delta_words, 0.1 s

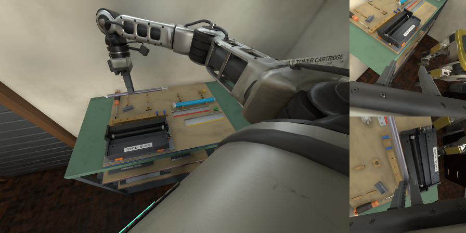R -175 296 374, 6 96 -29, 20 -30 -93, 12. L -370 265 17, 56 70 43, 60 0 -80, 50. Base. Head -38 51. Camera 498, 0 78 63, 100 0 0

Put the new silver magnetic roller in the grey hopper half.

R right 1 up 29 near 39 tipaway 6 tipleft 1 close 12 L right 0 ccw 1 B500500500
